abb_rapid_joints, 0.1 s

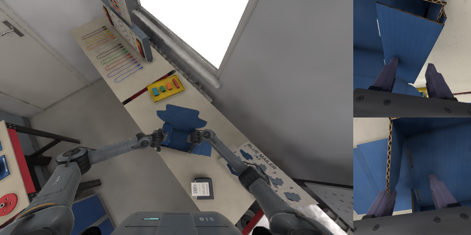R joints 15 19 -46 74 -50 -61 104, 373 -126 31, 3 -2 -100, 24 97 -1, 64. L joints 36 34 -89 90 -15 -49 90, 435 102 89, 46 -11 -88, 23 97 -1, 54. Torso joints 709. Base. Head 0 69. Camera 216 0 966, 36 0 -93, 0 -100 0
T_ROB_R: MoveAbsJ [15.0,18.9,-46.0,73.8,-49.7,-60.9,104.3], vmax, fine, tool0;
T_ROB_R: g_MoveTo 63.5;
T_ROB_L: MoveAbsJ [36.2,33.7,-88.5,90.3,-15.1,-49.2,89.9], vmax, fine, tool0;
T_ROB_L: g_MoveTo 53.8;
Set_torso [708.9];
Set_base [0.0,0.0,0.0];
Set_head [0.0,68.8];

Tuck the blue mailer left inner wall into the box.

T_ROB_R: MoveAbsJ [14.9,18.9,-46.1,73.9,-49.7,-60.9,104.3], vmax, fine, tool0;
T_ROB_L: MoveAbsJ [36.1,33.7,-88.6,90.2,-15.3,-49.3,89.8], vmax, fine, tool0;
T_ROB_L: g_MoveTo 53.6;
